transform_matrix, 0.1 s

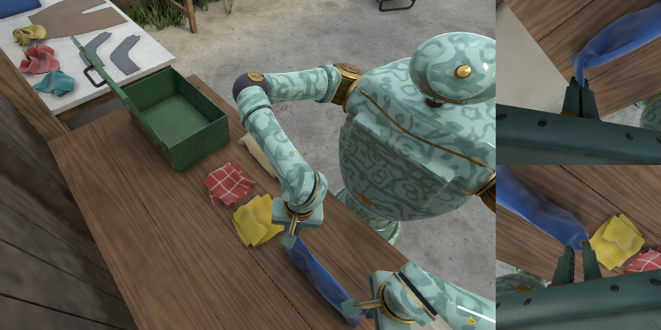R 474 -38 191, 0 0 -100, 70 -71 0, 13. L 472 206 189, -1 0 -100, -71 -71 1, 2. Base. Camera 729 122 863, -36 -47 -81, -78 62 -2
right matrix: 0.710 0.705 -0.001 0.474 0.705 -0.710 0.002 -0.038 0.001 -0.002 -1.000 0.191; gripper: 0.013
left matrix: 0.706 -0.708 -0.013 0.472 -0.708 -0.706 -0.002 0.206 -0.007 0.011 -1.000 0.189; gripper: 0.002
base: 0.000 0.000 0.000

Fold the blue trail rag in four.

right matrix: 0.710 0.704 0.004 0.493 0.704 -0.710 0.003 -0.038 0.005 0.001 -1.000 0.174; gripper: 0.007
left matrix: 0.706 -0.708 -0.007 0.491 -0.708 -0.706 -0.002 0.206 -0.004 0.006 -1.000 0.171; gripper: 0.000
